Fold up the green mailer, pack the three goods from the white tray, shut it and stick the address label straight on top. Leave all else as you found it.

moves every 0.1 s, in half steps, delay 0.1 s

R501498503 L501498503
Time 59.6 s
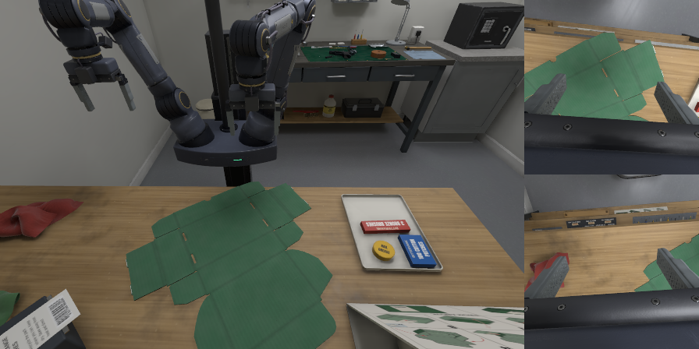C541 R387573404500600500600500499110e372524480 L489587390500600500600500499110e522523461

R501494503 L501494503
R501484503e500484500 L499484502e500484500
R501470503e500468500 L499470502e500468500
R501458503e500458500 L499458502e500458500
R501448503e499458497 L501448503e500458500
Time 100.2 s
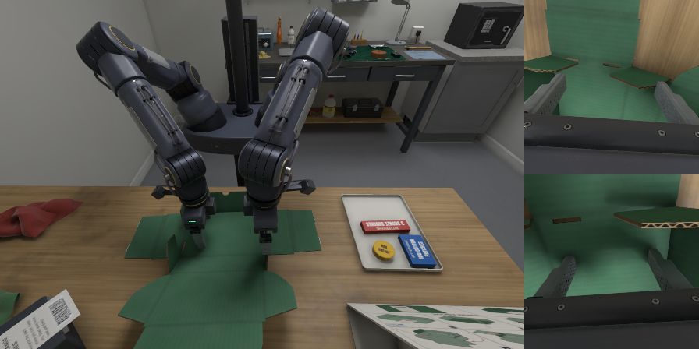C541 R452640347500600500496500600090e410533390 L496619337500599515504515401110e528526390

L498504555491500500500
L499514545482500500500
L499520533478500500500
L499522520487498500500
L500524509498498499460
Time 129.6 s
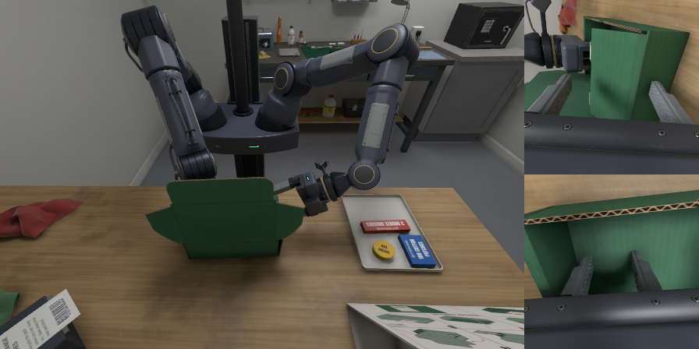C541 R458640347500600500600500502047e433525395 L500618348409541497541591502096e574540403

L497500501499500502470
L497500501500500500500
hold
hold
hold
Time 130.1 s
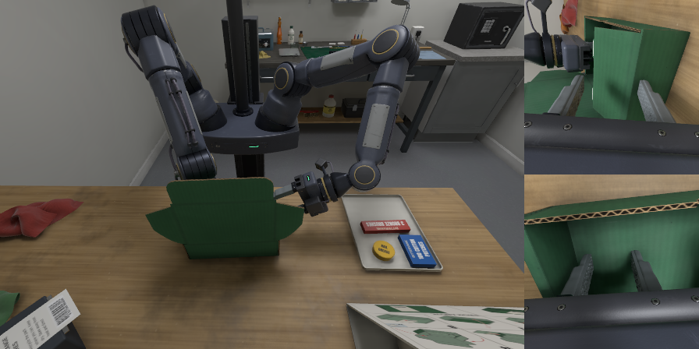C541 R458640347500600500600500502047e433525395 L500618349409541497541591501066e574540403

hold
L488506501501500471500
L486512502503502443494
L484514501503502429500
L489518499504500428490
L492520498503500425500
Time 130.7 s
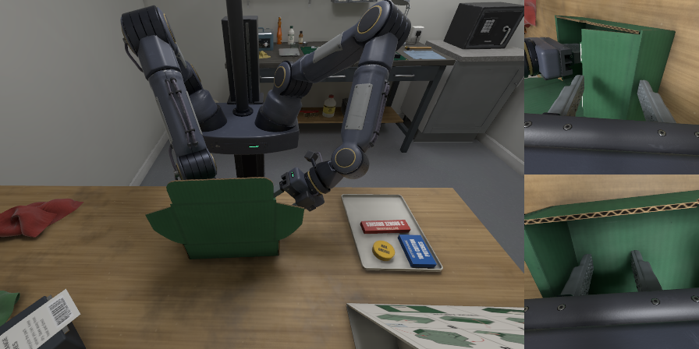C541 R458640347500600500600500502047e433526395 L498621349433574499574567502062e554521402

L489518499502500427494
L496524500500500430500
L496528498496500437495
L504534493481498454500
L505536487464498470500
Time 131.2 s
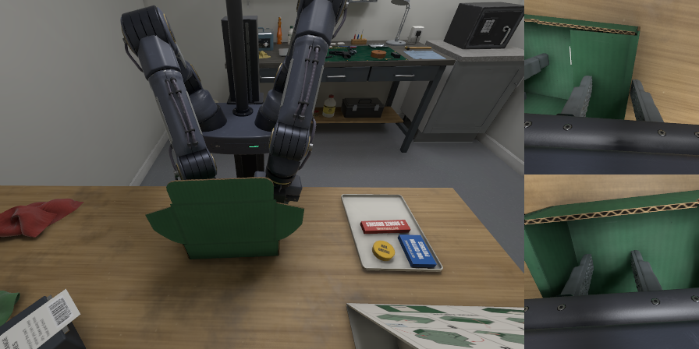C541 R458640347500600500600500502047e434526395 L498627348492600497600508503047e518512402

L506534480451498486500
L505526473446498495494
L505518473447500498500
L504514475452502498493
L509504482467502490500
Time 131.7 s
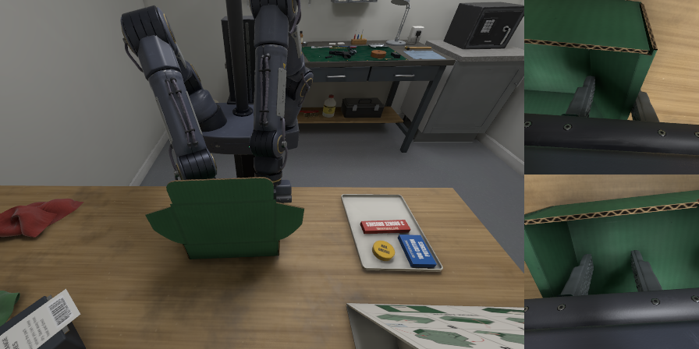C541 R458640347500600500600500502047e434526395 L500634342502587450600499503034e494514407

L513500489481502481500
L520496492491500478500
L525496495494500477500
L524496497493500478500
L529496497495498479500
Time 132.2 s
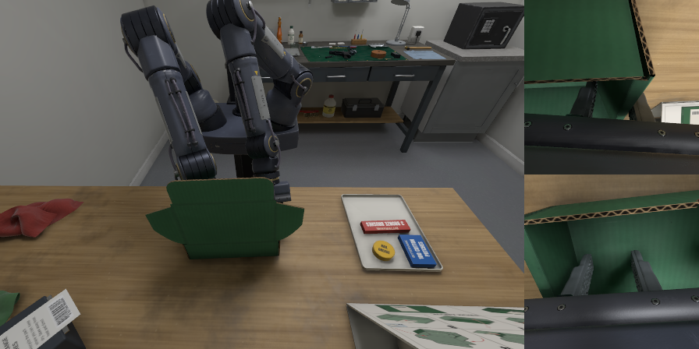C541 R459640346500600500600500502047e434526395 L502633340515579441599483502035e473522414

R498528504 L526498498
hold
hold
L515504501
L512504502501498498500
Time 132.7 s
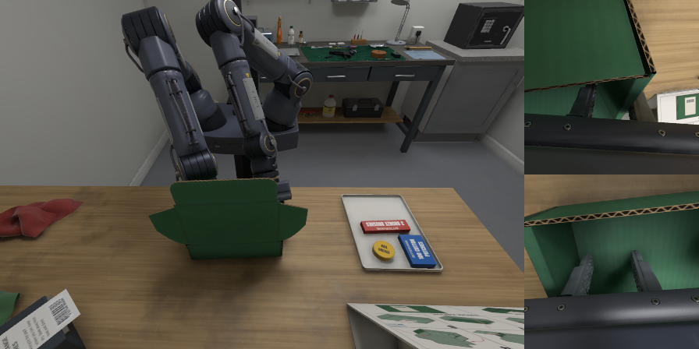C541 R459640346500600500600500502047e434526395 L504633340519577439597477502035e470524415

R498528504 L499510502506496510500
R501528503 L486516502510496523500
L485520503510498528500
L492516503509498530490
L499512502506500519488
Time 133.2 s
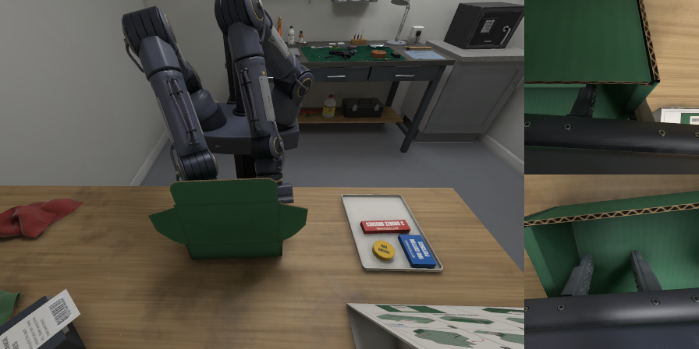C541 R459640346500600500600500502047e434526395 L502636341504583445600497504034e489517406

L507502499502500505490
L509498500500500500470
L512498499
L509496500
hold
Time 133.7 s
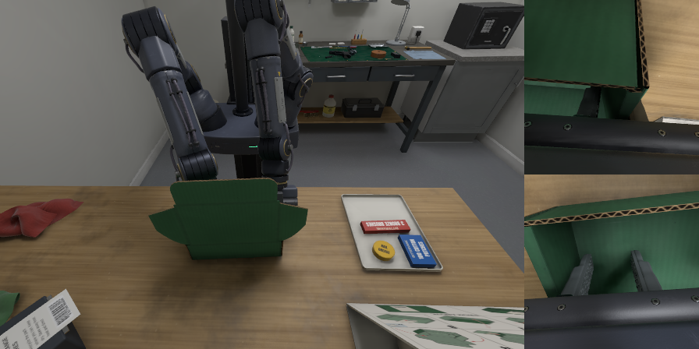C541 R459640346500600500600500502047e434526395 L503636341501584445600501503024e494516404

L507496499
L504496500
hold
hold
L498502499500502500497
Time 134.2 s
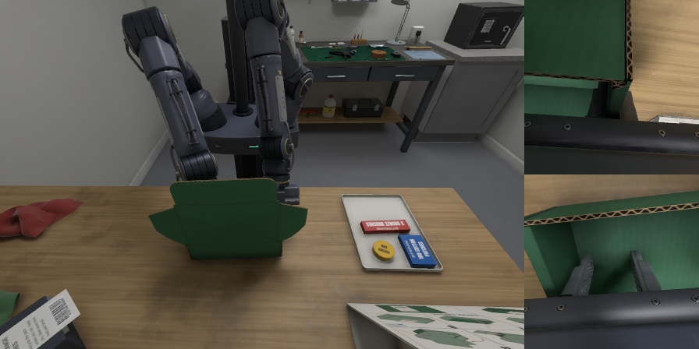C541 R459640346500600500600500502046e434526395 L505636341503584446600499504008e494516405

L498506499
L500516500
L498526499
L498536499500500500508
L498544499500500500525
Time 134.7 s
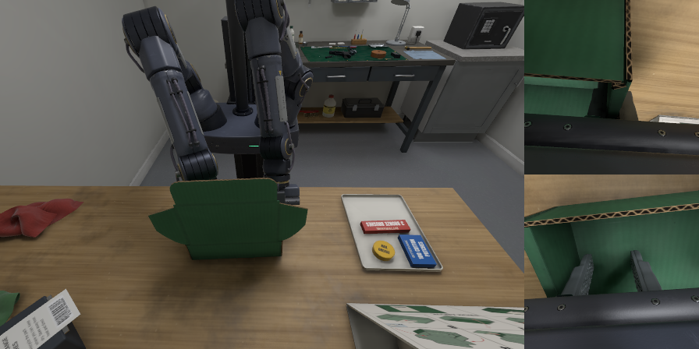C541 R459640346500600499600500502046e434526395 L505637341502584446600500504010e494517403

L499532497
hold
hold
L503524495493500496500
L508522493490500484500
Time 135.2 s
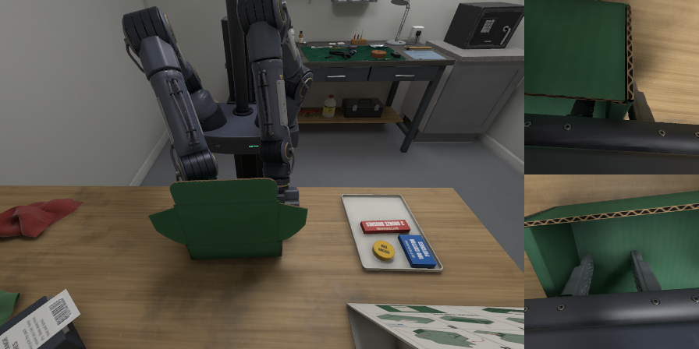C541 R459640346500600499600500502046e434526395 L505638341502585448600499504034e495518403

L515522492486502470500
L516524490483502467500
L514526491484502469500
L509528491485500481500
hold
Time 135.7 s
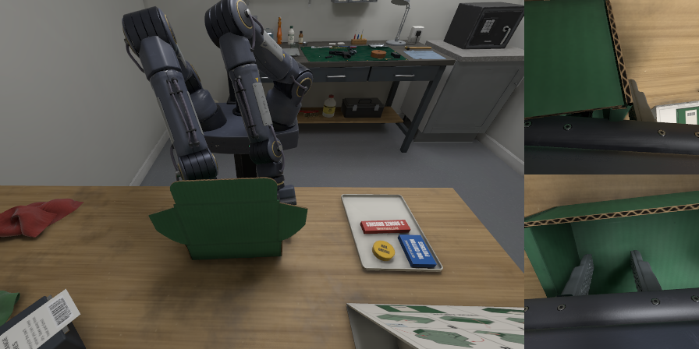C541 R459640346500600499600500502046e434526395 L507637340518580443598478501034e475525409

hold
L496510500497494514500
R501518503 L487480507502494530500
R501476503 L489434517498496521500
R501426503500500500484 L492394532
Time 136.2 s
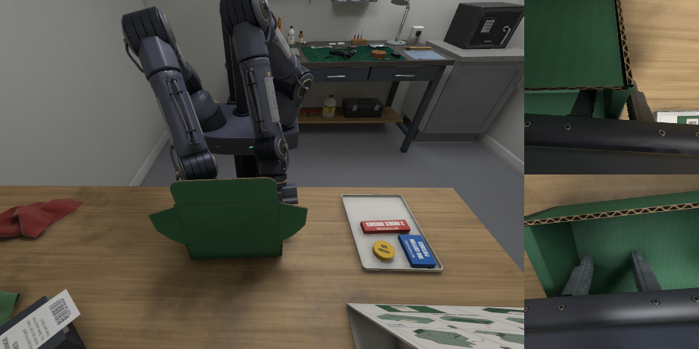C541 R459639346500600501600500502047e433525396 L505631342508584446600493503034e490513410

R500386504 L507388542497500501500
R496380507 L533402540499500502528
R478392504 L575442525505500503500
R453414505 L607484510512498504500
R419444505 L623502503514498503500
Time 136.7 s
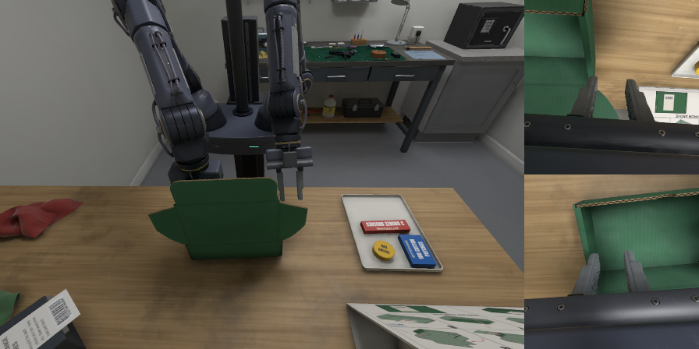C541 R454610347500600500600500502030e426510408 L519612350506586449600495503035e513497425

R394472508500498500500 L622506500512500504500
R381486513 L618512489512500504500e617520482
R381488513 L613522473512498504500
R382488511 L605530458512498504500
R389490510 L607536450512500502500
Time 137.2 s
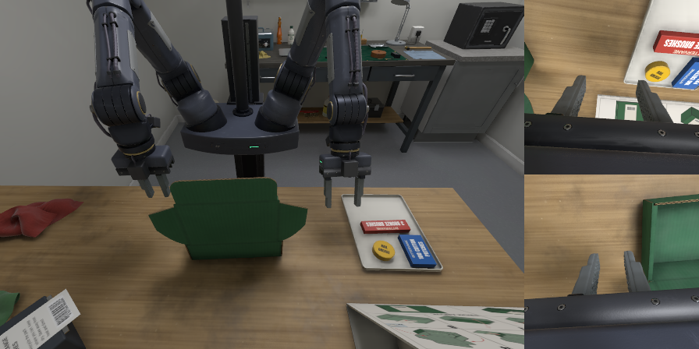C541 R423604349500600500600500503030e409505416 L551616344503591459600498503062e544503419

R433494508 L605536449512500504500
R478498504 L599534452509498505500
L564522472
L520508492
hold
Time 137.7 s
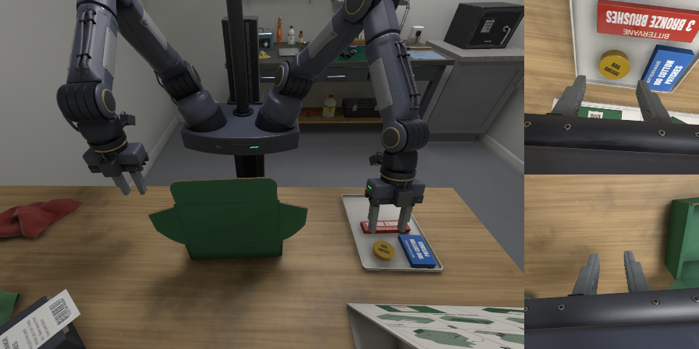C541 R415603350500600500600500503030e405505418 L570623334501594466600501503062e556515410

hold
hold
R499500502
R496500503
L498498504
hold
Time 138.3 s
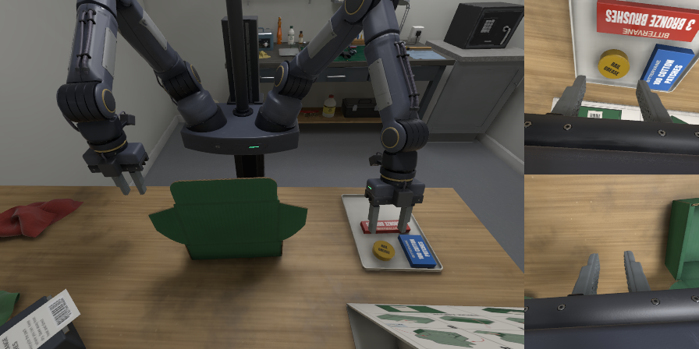C541 R414603350500600500600500503030e405505418 L570623334501594466600500504062e556515410

R499500502
hold
hold
L503534490
L507566479501500498500
L506566480
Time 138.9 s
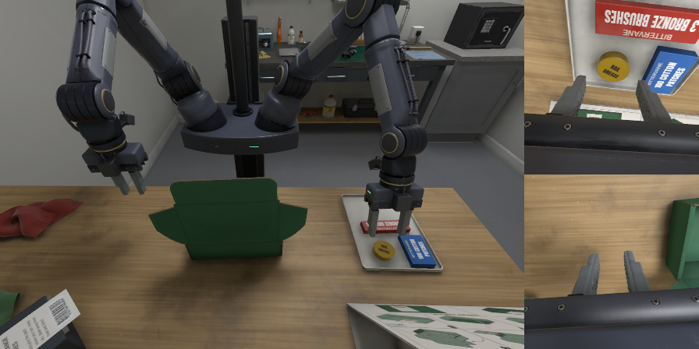C541 R414603350500600500600500503030e405505417 L571631331501594466600500504062e557520405

R499500502 L503544486
L500530491
L498524495
L499512497
hold
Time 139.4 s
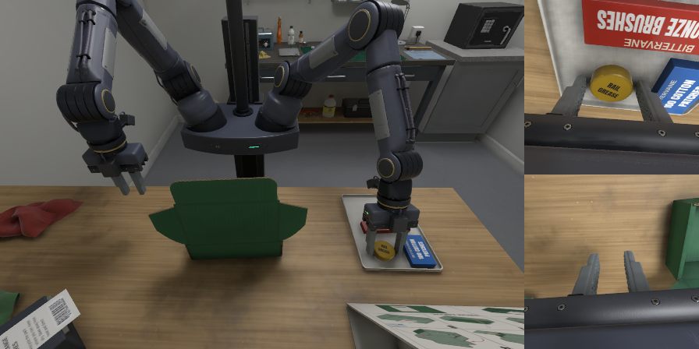C541 R414603350500600500600500503030e405505418 L571639328502594466600500504062e558526400

hold
L499500502500500500497
L499500502500500500496
hold
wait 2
L499500502500500500497
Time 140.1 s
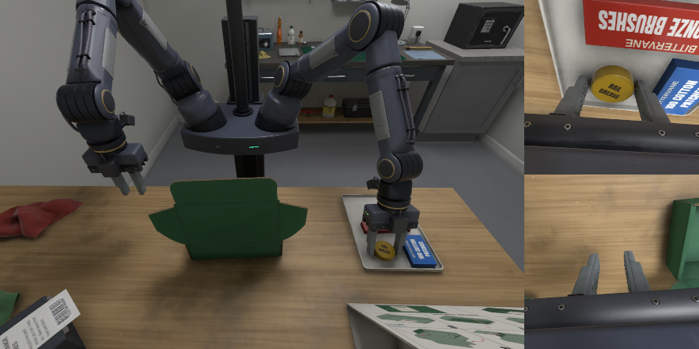C541 R414604350500600500600500503030e405505417 L571639328501594466600500504055e558526400

hold
L499500502500500500497
hold
L499500502500500500497
hold
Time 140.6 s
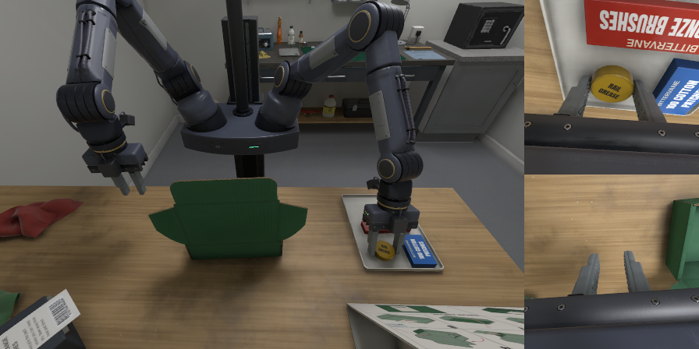C541 R414604350500600500600500503030e405505417 L571639328501594466600500504050e558526400

L499500502500500500497
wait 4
L498450504
L490402506
L461396518
L431426534
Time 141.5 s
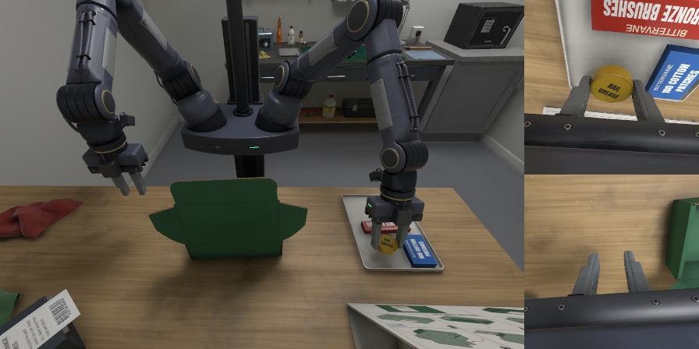C541 R414604350500600500600500503030e405505418 L569626329501594466600500504049e554516407

L409452541
L399472547
L394482549
L394486544
L390490531
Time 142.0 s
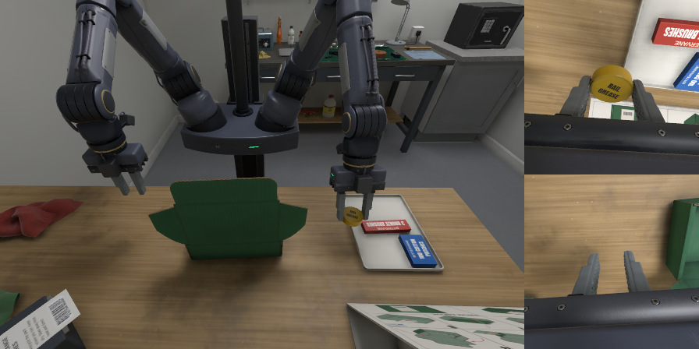C541 R414604350500600500600500503030e405505417 L543616341501594466600500504049e539504416

L384492515500500500500
L382498498
L385502488
L383502482
L386502482
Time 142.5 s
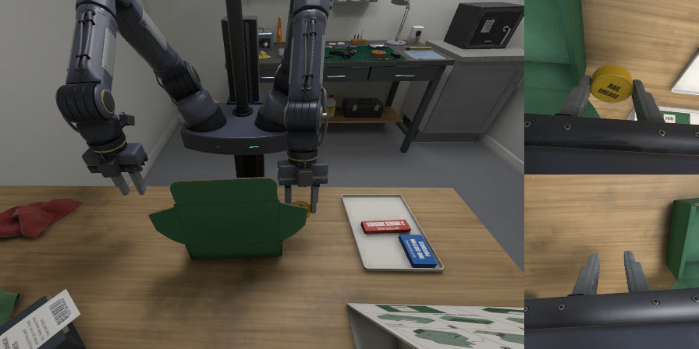C541 R414604350500600500600500503030e405505417 L508616341502594466600499504049e517503414

L388502482
L386502482
L383502482
L391502484
L437500492
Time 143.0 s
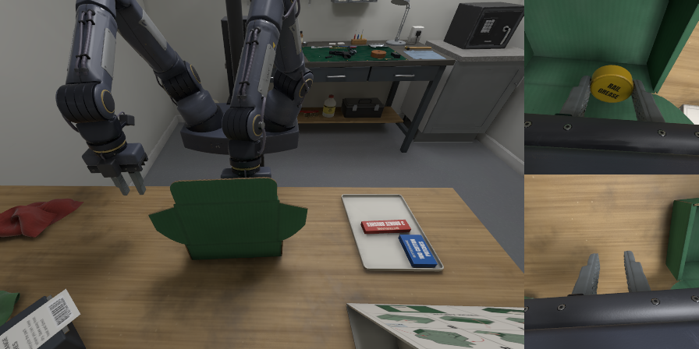C541 R414604350500600500600500503030e405505417 L477617336502594466600499504049e496510411

hold
L502498501
hold
L503506499
L507542495
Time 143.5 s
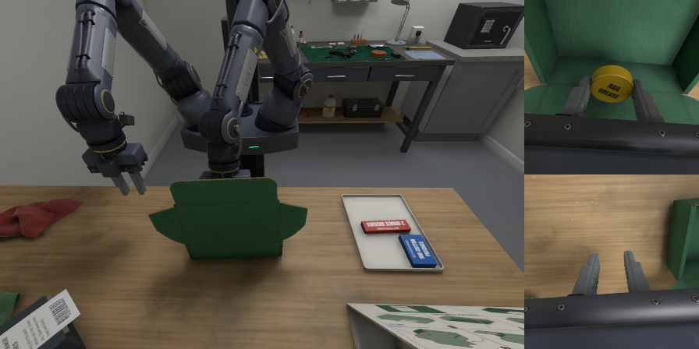C541 R414604350500600500600500503030e405505417 L474617335502594466600500504049e495511411

L510578489
L508584493
L503568499499500502500
L501548503
L501530503
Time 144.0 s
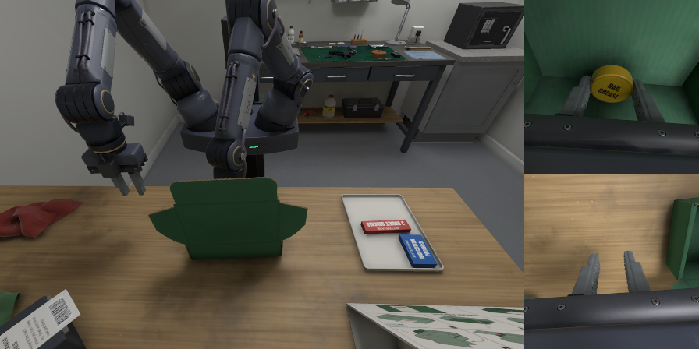C541 R414604350500600500600500503030e405505418 L476635333501594466600500504049e490521402

L501514503
L501508503500500500509
L502504501
hold
hold
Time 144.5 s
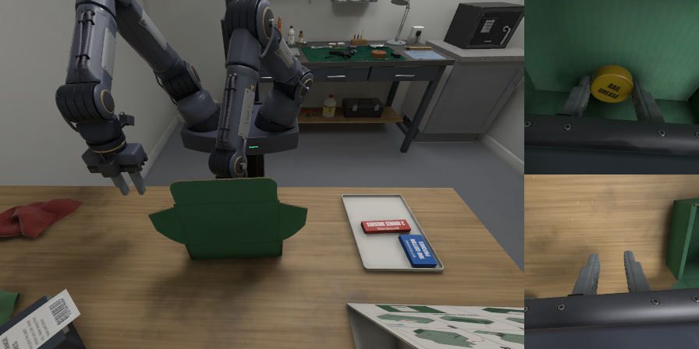C541 R414604350500600500600500503030e405505417 L476639333501594466600500504057e489523401

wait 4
L503498504
hold
hold
L502498501
hold
L501490503
